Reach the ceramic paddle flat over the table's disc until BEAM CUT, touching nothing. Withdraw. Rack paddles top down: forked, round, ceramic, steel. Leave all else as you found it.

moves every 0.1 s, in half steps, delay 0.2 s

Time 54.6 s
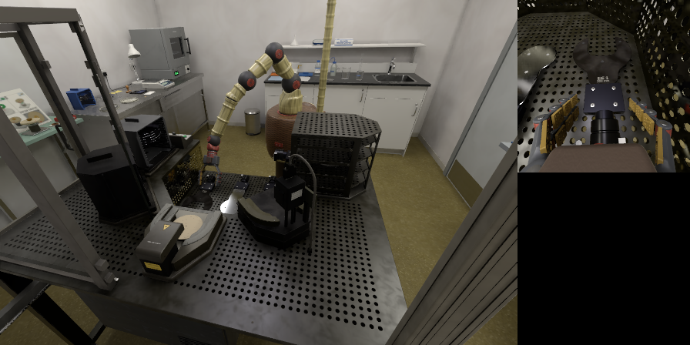C534 R413715544486577438403500522104e481578614

hold
R502496500500500500460
R502496500500500502462
hold
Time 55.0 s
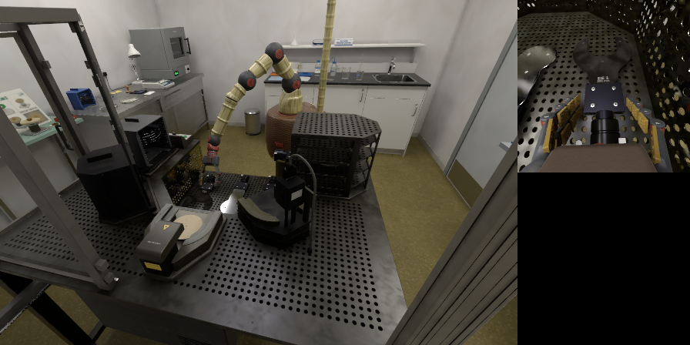C534 R413715544486577438403500522089e481578614

R504496501
hold
hold
R504492501
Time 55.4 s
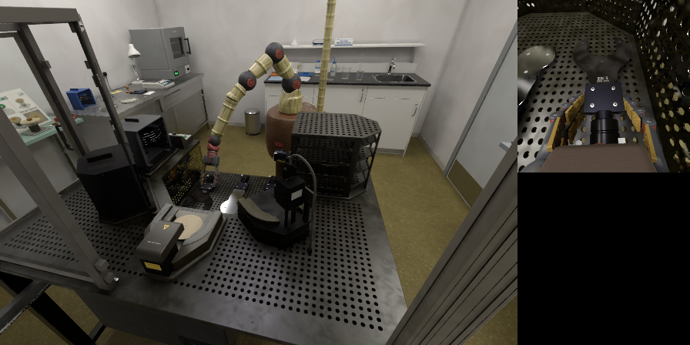C534 R413715544486577438403500522078e481578614

R502474498
R499450494498500500500
R494430478493500503500
R494422470487500502500
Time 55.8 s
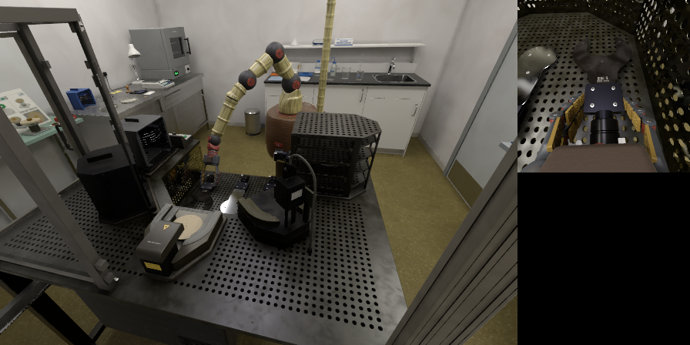C534 R414713544486577438403500522078e482577614

R496434471487498502500
R494450476491498502500
R498472487494500501500
R499484496
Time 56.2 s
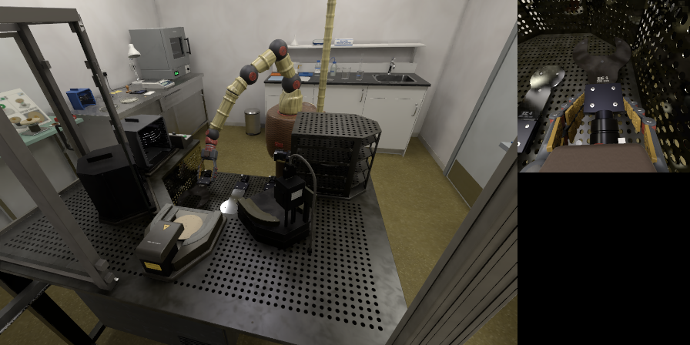C534 R412700538485573434402500522078e484570614

R502492500498500502500
hold
hold
R511474494498492500500
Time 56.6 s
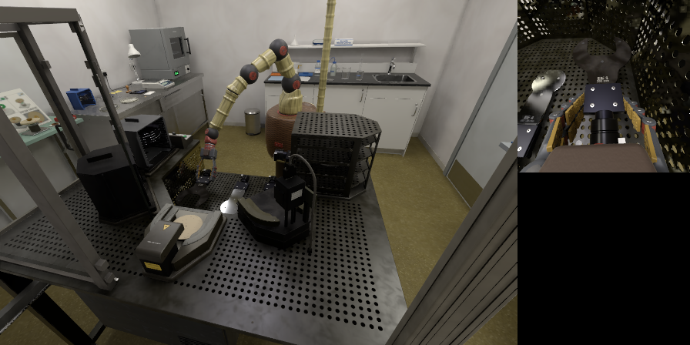C534 R412698537485572433402500522078e485569614

R521452486498484500500
R529428477498474502500
R538418473500468502500
R541410469500466500500
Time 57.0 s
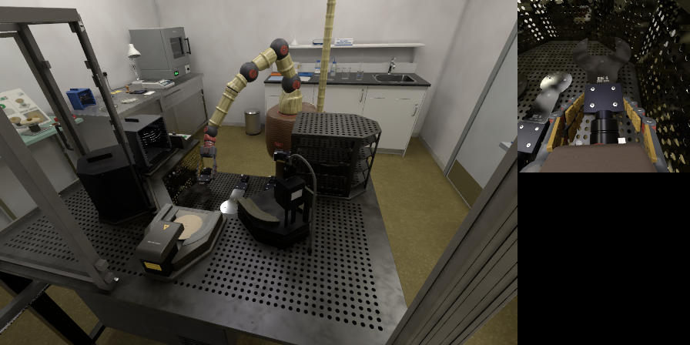C534 R414693535490572431401500514078e485566614

R541406467500464500500
R539404467500464500500
R539404467500464500500
R537402466500464500500
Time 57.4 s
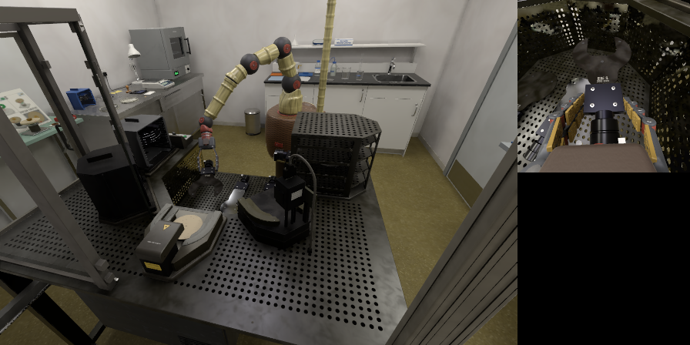C534 R422675528508573432401500488078e486555612

R537402468500462500500
R535402468500464500500
R533404468502464500500
R535404468502464500500
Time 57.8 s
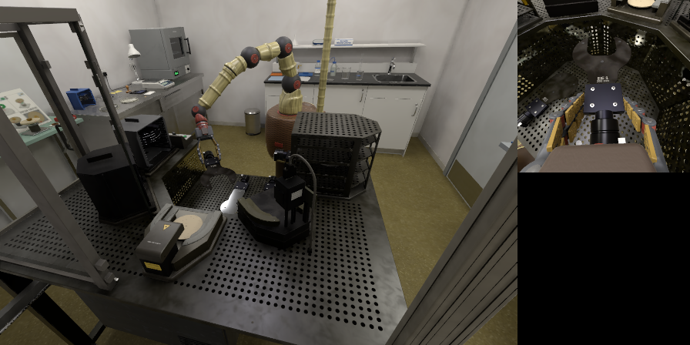C534 R430656520526574438408500462078e487546609

R535404466500464500500
R537406468500464500500
R541408469500464500500
R545412470498464500500
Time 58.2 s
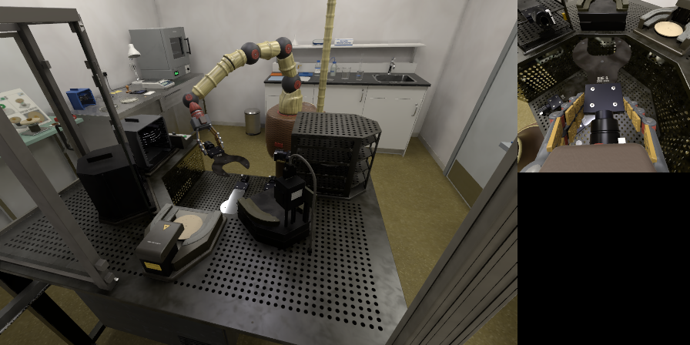C534 R436637513540575448421500439078e488541604

R547414468496464497500
R551416469496464497500
R553420470496464497500
R555420470497466495500
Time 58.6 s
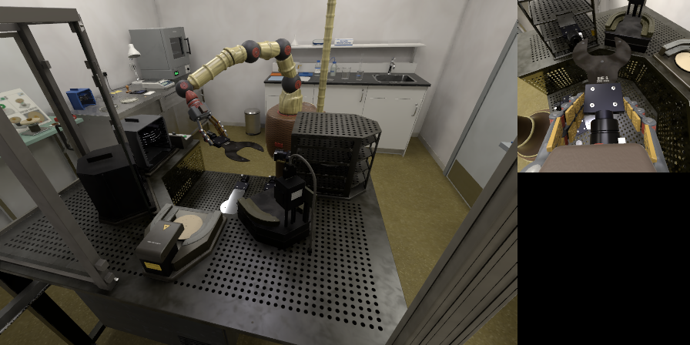C534 R445620506553575461441500420078e488538597

R554426474497466493500
R549434477497470495500
R543446480497474495500
R542460486499482496500
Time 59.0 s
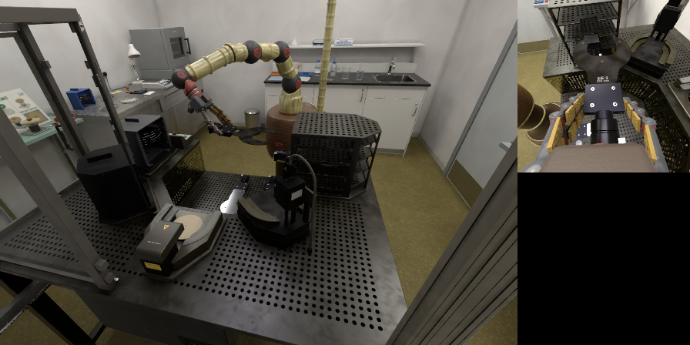C534 R456604500563573475463500407078e489537589

R543474488499490496500
R544482492
R540488494498498498500
R525492499
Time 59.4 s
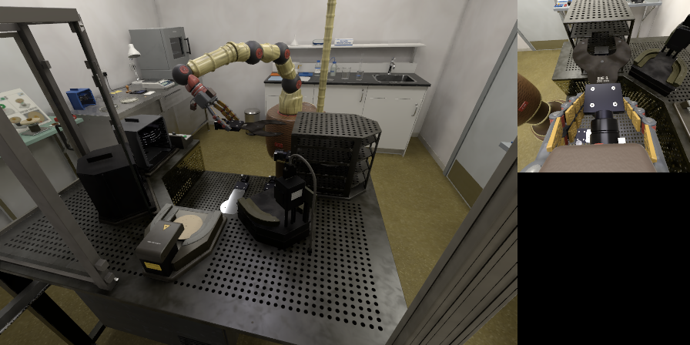C534 R465598496567572483474500403078e491537584

hold
R498494502
hold
R501492504
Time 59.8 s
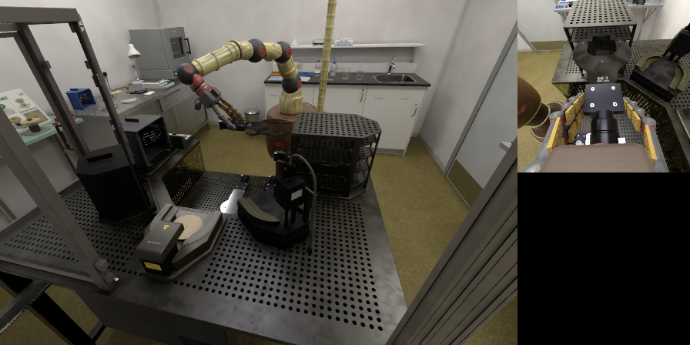C534 R469598495567572483475500403078e494535584

hold
R503492505
R503492507500500498500
R501492506
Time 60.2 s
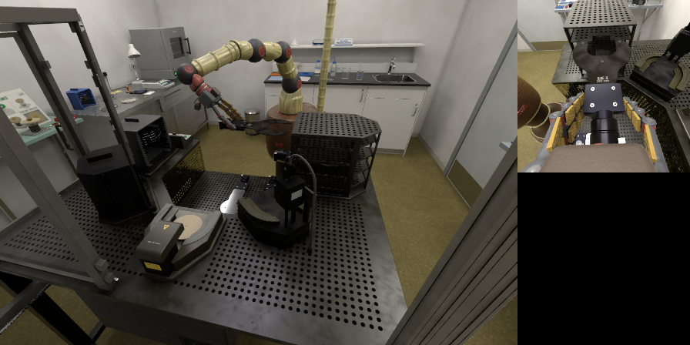C534 R469598495567572483475500403078e494535584

Re491522492
hold
hold
hold
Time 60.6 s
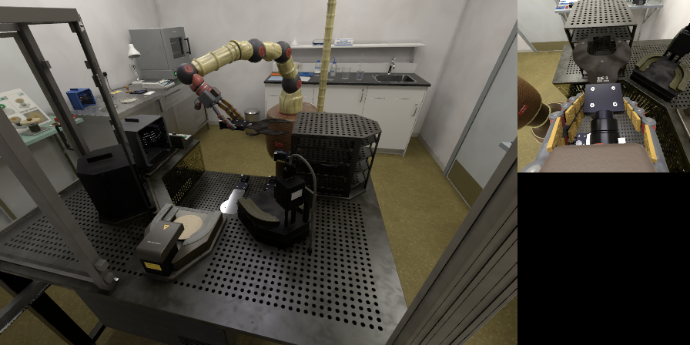C534 R469598495567572483475501403078e494535584

hold
hold
hold
hold
R500496502
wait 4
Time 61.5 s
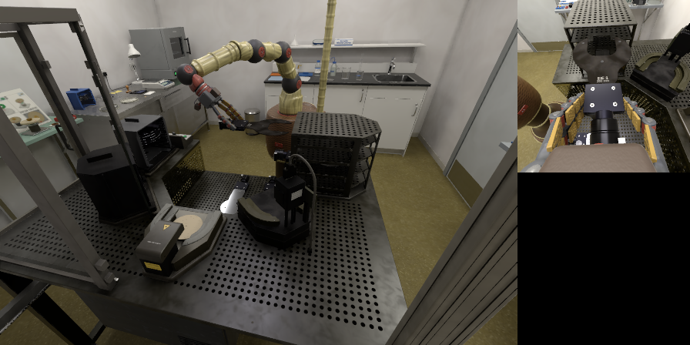C534 R469598495568572483475501403078e494536584

R523494498
R544494492
R570494485498502498500
R583492482
R594494480
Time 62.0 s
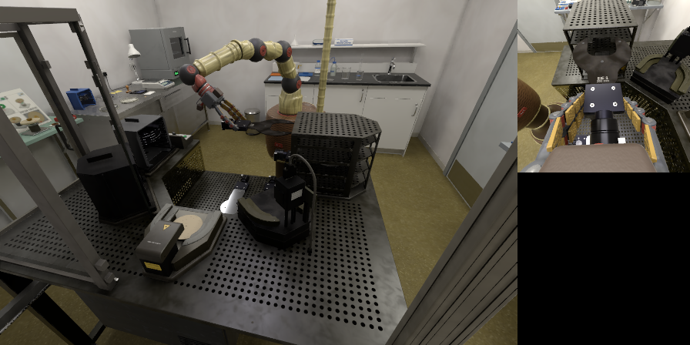C534 R473598494568572483475501403078e497534585

R596494478
R598494478
R598494478
R598494480
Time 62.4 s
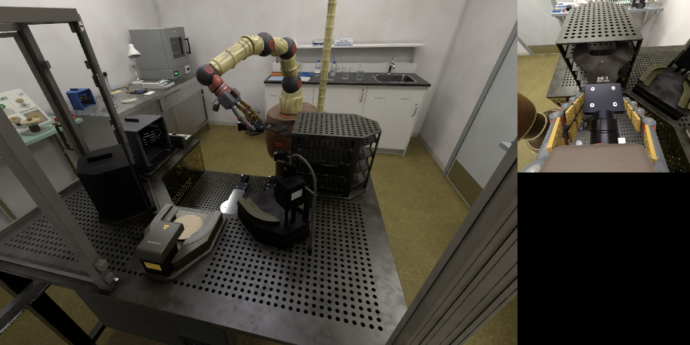C534 R493598489568571482474500403078e507528586

R595492482
R587492482
R576494484
R562494488
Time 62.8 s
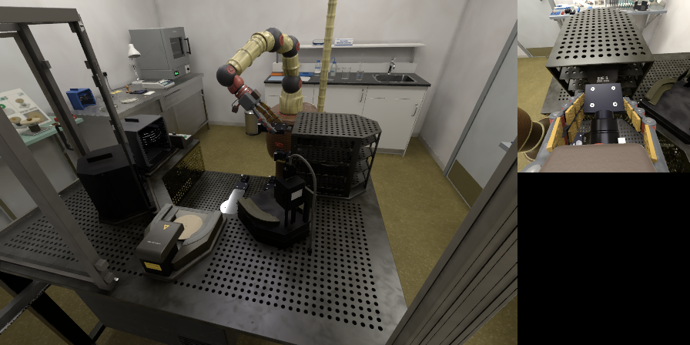C534 R514599483567572482474500403078e518524586

R549496491
R532502494
R518508500
R508506502
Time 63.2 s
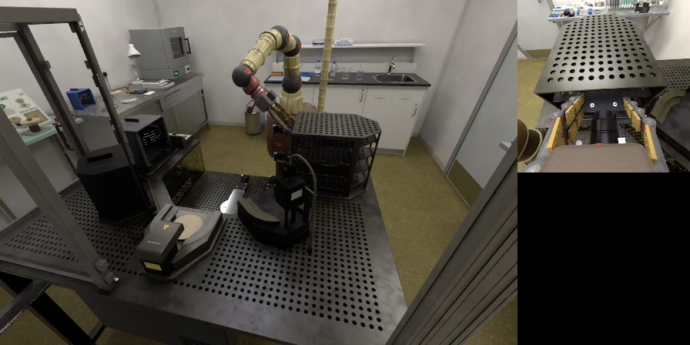C534 R528599480568572482474500403078e524522586

hold
hold
hold
hold
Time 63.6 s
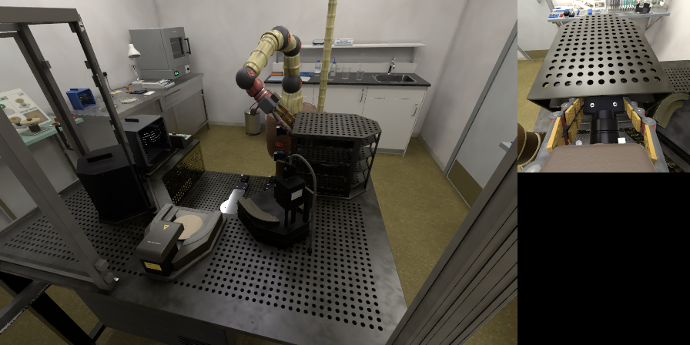C534 R531601479568571482474500403078e525523585

hold
R499494504
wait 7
R499496504500500500526
hold
hold
hold
hold
hold
